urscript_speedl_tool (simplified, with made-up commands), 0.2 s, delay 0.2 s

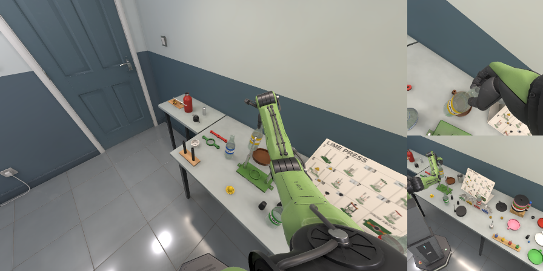R 319 476 586, 0 100 0, 72 0 70, 20, tips 16 29 124, 24 64 125, 7 64 125, -10 43 56. Base. Camera 783, 0 69 73, 100 0 0

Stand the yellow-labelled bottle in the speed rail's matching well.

speedl(in_tool([-0.037, 0.026, 0.038, 0.01, 0.00, 0.14]), a=5)
rq_move(240)
set_thumb([0.000, 0.000, 0.000])
set_index([0.000, 0.000, 0.000])
set_middle([0.000, 0.000, 0.000])
set_ring([0.000, 0.000, 0.000])
set_base([0.000, 0.000, 0.00])
